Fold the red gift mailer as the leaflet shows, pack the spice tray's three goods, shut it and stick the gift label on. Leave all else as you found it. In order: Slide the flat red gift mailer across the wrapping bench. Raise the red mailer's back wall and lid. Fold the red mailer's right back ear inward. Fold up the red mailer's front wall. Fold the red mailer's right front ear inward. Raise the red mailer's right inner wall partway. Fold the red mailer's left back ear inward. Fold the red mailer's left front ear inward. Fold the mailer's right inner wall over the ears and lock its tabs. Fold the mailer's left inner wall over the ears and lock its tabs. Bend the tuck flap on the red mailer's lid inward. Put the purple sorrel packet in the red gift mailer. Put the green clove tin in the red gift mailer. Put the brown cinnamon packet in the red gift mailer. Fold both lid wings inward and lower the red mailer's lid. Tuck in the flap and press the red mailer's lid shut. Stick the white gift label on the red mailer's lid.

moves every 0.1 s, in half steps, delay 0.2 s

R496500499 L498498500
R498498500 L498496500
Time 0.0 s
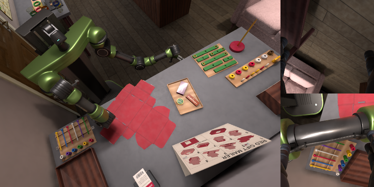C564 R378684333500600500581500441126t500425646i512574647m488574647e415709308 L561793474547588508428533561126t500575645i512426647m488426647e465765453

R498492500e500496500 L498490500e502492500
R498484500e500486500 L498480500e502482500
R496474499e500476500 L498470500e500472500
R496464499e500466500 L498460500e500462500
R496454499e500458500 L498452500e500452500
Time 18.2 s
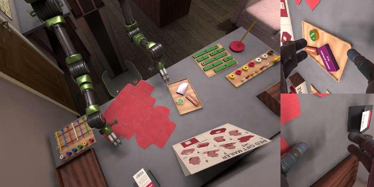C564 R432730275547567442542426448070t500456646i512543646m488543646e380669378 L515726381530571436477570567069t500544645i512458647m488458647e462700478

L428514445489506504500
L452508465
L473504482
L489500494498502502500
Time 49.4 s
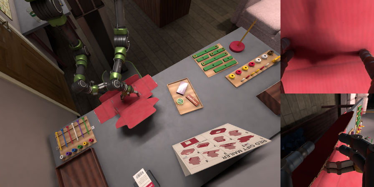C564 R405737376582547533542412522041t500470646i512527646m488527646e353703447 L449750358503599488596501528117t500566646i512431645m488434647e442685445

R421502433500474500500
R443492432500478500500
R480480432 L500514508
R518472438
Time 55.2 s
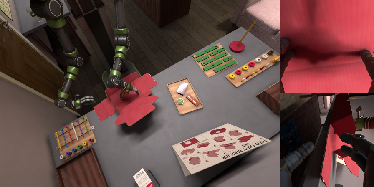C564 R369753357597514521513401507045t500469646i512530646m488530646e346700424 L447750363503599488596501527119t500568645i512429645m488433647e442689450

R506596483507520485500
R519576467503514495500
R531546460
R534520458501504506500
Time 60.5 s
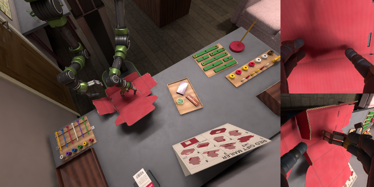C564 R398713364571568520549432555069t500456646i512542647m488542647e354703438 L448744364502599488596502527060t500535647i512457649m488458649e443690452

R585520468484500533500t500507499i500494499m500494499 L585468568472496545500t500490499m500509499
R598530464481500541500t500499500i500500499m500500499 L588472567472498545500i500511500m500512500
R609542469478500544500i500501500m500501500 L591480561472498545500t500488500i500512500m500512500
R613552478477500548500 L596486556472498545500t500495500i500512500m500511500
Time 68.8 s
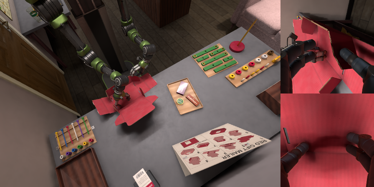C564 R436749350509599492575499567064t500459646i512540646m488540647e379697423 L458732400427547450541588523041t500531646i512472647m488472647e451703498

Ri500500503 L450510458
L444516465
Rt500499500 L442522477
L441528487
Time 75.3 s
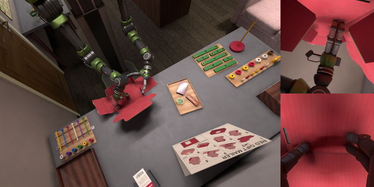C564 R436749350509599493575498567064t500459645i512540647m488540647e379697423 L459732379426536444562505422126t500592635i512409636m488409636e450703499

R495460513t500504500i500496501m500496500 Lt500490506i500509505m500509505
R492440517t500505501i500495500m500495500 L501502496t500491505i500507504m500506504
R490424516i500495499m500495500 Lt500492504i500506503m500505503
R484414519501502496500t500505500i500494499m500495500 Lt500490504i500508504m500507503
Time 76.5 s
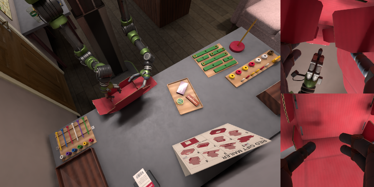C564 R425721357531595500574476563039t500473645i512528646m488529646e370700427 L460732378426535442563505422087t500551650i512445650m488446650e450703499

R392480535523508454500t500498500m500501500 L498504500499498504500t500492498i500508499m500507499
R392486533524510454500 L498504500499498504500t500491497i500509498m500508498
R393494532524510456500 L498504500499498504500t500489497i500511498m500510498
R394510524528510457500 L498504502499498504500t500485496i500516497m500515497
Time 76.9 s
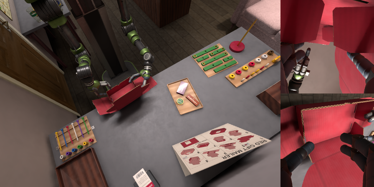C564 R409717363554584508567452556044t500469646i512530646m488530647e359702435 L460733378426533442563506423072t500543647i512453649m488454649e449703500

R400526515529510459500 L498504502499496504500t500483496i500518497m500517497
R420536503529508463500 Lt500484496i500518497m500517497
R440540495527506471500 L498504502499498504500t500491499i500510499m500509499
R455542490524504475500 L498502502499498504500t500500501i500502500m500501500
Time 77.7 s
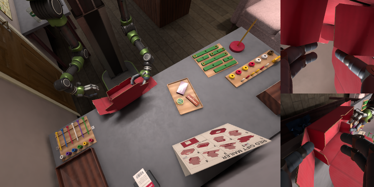C564 R386724364581554522546418532045t500468646i512530646m488530647e353703441 L460733378426530440565508424031t500523643i512475645m488475645e449703500

R466546486517504477500 Lt500503501i500498501m500498501
R459558483521506472500 L498506502501498506500t500496500i500503500m500503500
R449572479522506466500 L498508502500498508500t500490498i500509499m500509499
R442584475525508460500 L498508502500498510500t500485495i500513497m500513497
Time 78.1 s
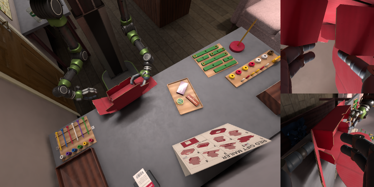C564 R381731362587542526536410523045t500468646i512530646m488530647e352703437 L459733378426529439566509425038t500527645i512471646m488471646e449703500

R446586468523510460500 L498508502500498510500t500486495i500513497m500513497
R467572456517508471500 Lt500490497i500510498m500510498
R491552447510506484500 Lt500498501i500505500m500504500
R510530447 L499502504500498502500t500504503i500500501m500499501
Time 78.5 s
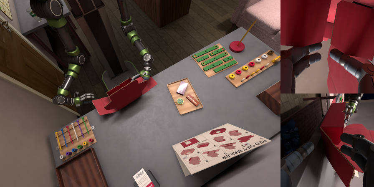C564 R373743358594520526518402510045t500468646i512530646m488530647e348702428 L459734378426525438566512426010t500511640i512484644m488484644e449703500

R517516452 Lt500507504i500497502m500496502
R515508469 L502502502t500508503i500496502m500495502
Lt500508502i500495501m500495501
Li500496501m500496501
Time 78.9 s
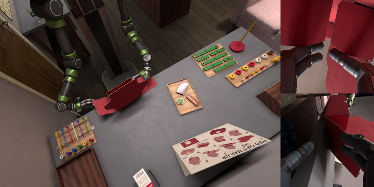C564 R374748350596514526513401506045t500468646i512530646m488530647e345699417 L459734378426524437566513426011t500513643i512485645m488485645e449703501

Lt500507502
Li500498501m500498501
Lt500506502
R502496500500498500500 Li500498500m500498500
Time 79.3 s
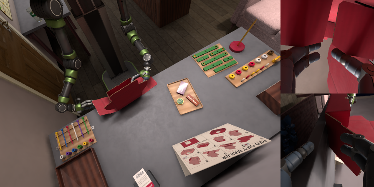C564 R375748348596514525513401506045t500468646i512530646m488530647e345698415 L459734378426524437567512426019t500516644i512481646m488480646e449703501

R508478502497492505500
R518460504494482509500 Lt500506501
R523444507491476514500
R529436508489472514500t500497500i500503500m500503500
R539434507486468515500
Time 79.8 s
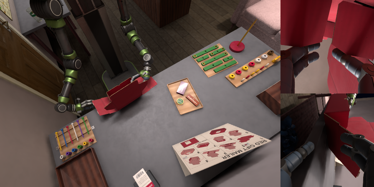C564 R375746348595517528515401508045t500468646i512530646m488530647e345698415 L459734378426524437567512426021t500517644i512479646m488479646e449703501

R554436504483462513500t500496500i500504500m500504500
R568442499483462504500t500497500i500503500m500504500
R579450495482464498500t500496500i500504500m500504500
R587460497484478490500t500496500i500504500m500505500
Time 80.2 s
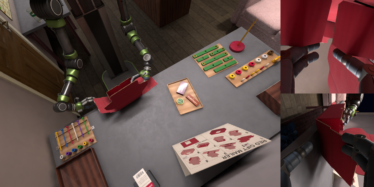C564 R381737350587526541521404518050t500466645i512533646m488533647e348698415 L459734378426524437567512426023t500518644i512479646m488478646e449703501

R589468503485492486500m500505500
R592476512487502485500
R586482519489506485500m500503500
R564488516492506488500m500503500
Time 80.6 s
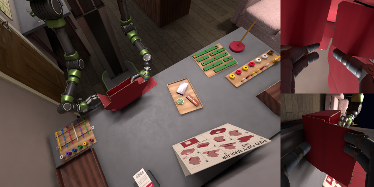C564 R393730349581529551515405529058t500462645i512537646m488537647e352697412 L459734378426524437567512426023t500519644i512479646m488478646e449703501

Rm500502500
hold
hold
hold
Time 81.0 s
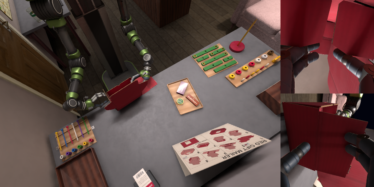C564 R404728351584526548510406533060t500461645i512537646m488539646e354699417 L459734378426524437567512426023t500519644i512479646m488478646e449703501

R506498511494502507500
R510496521488504516500m500500501
R514496528485506521500m500499500
R518496531482508525500m500499500
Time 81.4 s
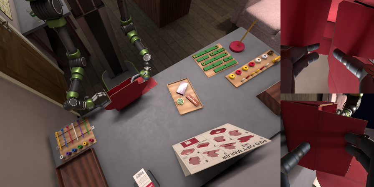C564 R404728352584527547510407534060t500461645i512537646m488539646e354699417 L459734378426524437567512426023t500519644i512479646m488478646e449703501

R519500527481510531500
R520504521478510534500
R519506516477510538500m500499500
R519506515475512538500i500500501
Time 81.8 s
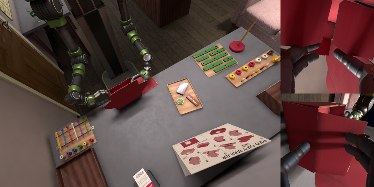C564 R407728356581542540525413542060t500461645i512538646m488539647e355701425 L459734378426524437567512426024t500520644i512479646m488478646e449703501

R516510512475512538500
R514512509476510534500i500498501
R515514507478510534500
R513516507479510532500t500503500i500495500m500497500
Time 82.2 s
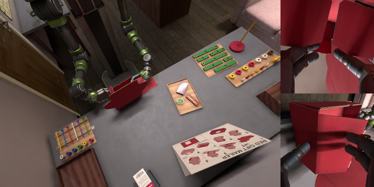C564 R409730357573562529543425550061t500461645i512540647m488538647e356702431 L459734378426524437567512426024t500520644i512479646m488478646e449703501

R513518505479510530500
R509522504482508527500
R507522504482508525500t500505499i500495499m500496499
R508524502485506523500t500511498i500490499m500491499 L500504502
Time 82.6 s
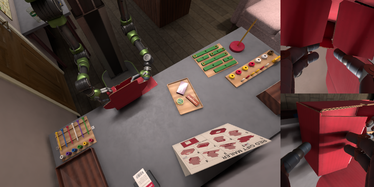C564 R411733358563576518557439555058t500463645i512540647m488536647e357703435 L459734378426524437567512426024t500520644i512479646m488478646e449703501

R506526501485506523500t500521495i500482497m500483497 L500498502
R504530501485506523500t500523493i500478496m500481496 L498488502502500502500t500496501i500504500m500505500
R502532500485506521500t500513497i500486498m500490498 L498478502509498504500t500486496i500512497m500512497
R502534500485506523500t500508499i500488498m500493499 L496466501517494508500t500475489i500520493m500520493
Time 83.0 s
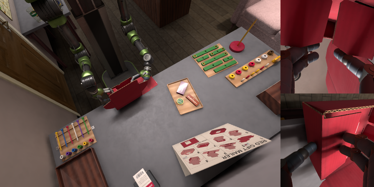C564 R412736358553584510566452557035t500476643i512532646m488525645e357703437 L459734378426524437567512426024t500520644i512479646m488478646e449703501

R502536502481508529500t500501502i500493499m500496500 L494452501528488512500t500472484i500523490m500523490
R503542503478510536500t500498503i500494500 L490444498535484516500t500481489i500517493m500517493
R504544501475512538500t500501501i500496500m500494500 L486442489541480519500t500512508i500493505m500492505
R502538498476512536500t500504499i500495500m500493499 L478444481545478520500t500516510i500490506m500490506
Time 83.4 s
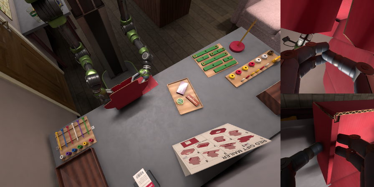C564 R412741357542591500574466558020t500484642i512523645m488519644e357703439 L458729378427527437568522430000t500499636i512495641m488495641e448703502

R498526498482508525500t500507498m500492499 L467456474547476521500t500515508
R494518499489504512500t500507498i500494499m500491498 L458470468547476521500
R493516496495502503500i500493499m500490498 L453484463547476521500
R491516496498500500500t500507498i500492498m500489497 L462492467535482516500
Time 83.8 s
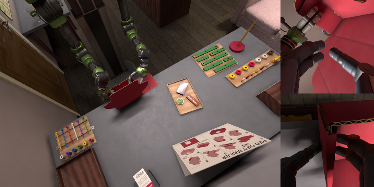C564 R412745357526596487581486557019t500484643i512522645m488519645e358703440 L455721375430534437571544445009t500513645i512487646m488487646e449703500

Rt500508497i500489498m500490498
Rt500509497m500489498 L490498490509494504500
hold
R496514501t500511496i500488497m500488497
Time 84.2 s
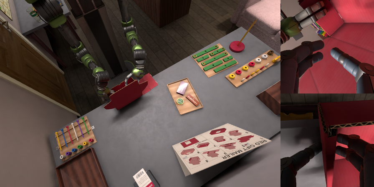C564 R412745356527595485581486557019t500485642i512522645m488519645e357703441 L450720371433540437571558461011t500515645i512486647m488486647e451703494

L498500500
Rt500512495i500486496m500487496
R498500500500500500500 L498500500
Rt500514494i500485496m500486496
hold
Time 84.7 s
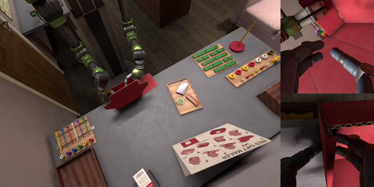C564 R412745356527595485581486557018t500485642i512522645m488519645e357703441 L450720371434540437572559462011t500515645i512486647m488486647e451703494

Rt500515494m500486496
Rt500516493i500485496m500485496
Rt500518492i500484495m500484495
R497504503t500519491i500483495m500483495 L498498502502500500500
R495510503t500520490i500483494m500483494 L494498499504498501500
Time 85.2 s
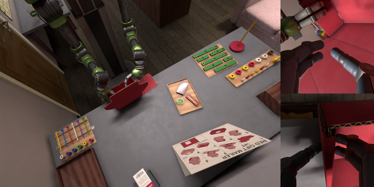C564 R412745356527595485581486558017t500485643i512520645m488518645e357703441 L450720370434540437571559462011t500515645i512486647m488486647e451703494

R495514503 L492496498507496504500
R493518503502500500500t500522489i500482493m500482493 L491496496507496504500
R491518502 L482498490517492508500
R492518500502500498500 L470500477526488512500
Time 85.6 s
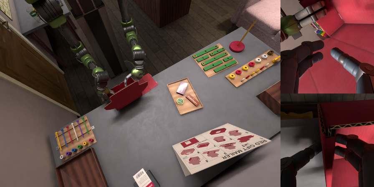C564 R411745356527595485581486558017t500485643i512520645m488517645e357703441 L449720370434541437571560464011t500515645i512486647m488486647e451703494

R490518500501500496500t500523488i500480493m500480492 L458502466537484516500
R488518499501500496500i500478492m500478491 L452502457543480520500
R488518499501500496500 L451504454545480520500
L451504454547478521500
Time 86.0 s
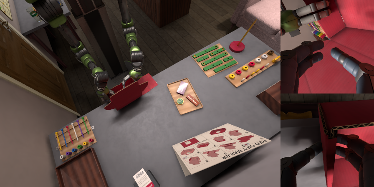C564 R411745356529595485580485558016t500486642i512521645m488518645e357703441 L446720368435544438569567474011t500515645i512486647m488486647e452702489

L449504454547480521500
L449504454547480519500
L450504456539482517500
L454504459530486513500
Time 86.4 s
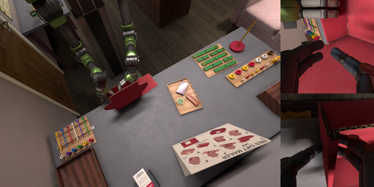C564 R411745355531594485580483558016t500486642i512521645m488518645e356703442 L437721360436552443562579502011t500515645i512486647m488486647e453700476

L461504465519492508500
L467502472
L476500480
L486500489
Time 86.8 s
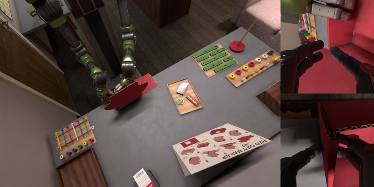C564 R411745355531594485580483558016t500486642i512521645m488518645e356703442 L431722354436556447555581519011t500515645i512486647m488486647e452696464

hold
L497500497
hold
hold
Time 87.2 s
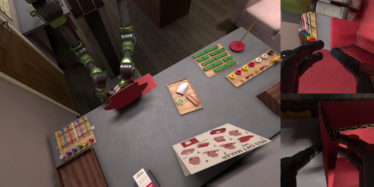C564 R411745355531594485580483558016t500486642i512521645m488518645e356703442 L429722352436556448555581520011t500515645i512486647m488486647e451695462

hold
hold
L498500502
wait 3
Ri500478492m500478492
R497518503t500511496i500489497m500489497
R501518506t500499500i500500501m500500501
R504520509t500499500i500499500m500499500
R506520510t500501500i500499500m500499500
R507514508
